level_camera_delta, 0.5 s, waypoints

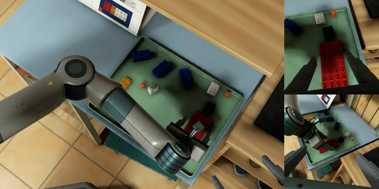R 233 897 122, -28 65 71, 93 0 36, 128. L 153 1109 289, 34 80 49, 82 0 -57, 78. Camera 1140, -2 94 35, 100 2 0

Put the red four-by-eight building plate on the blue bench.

R500501500 L500508500500500500460
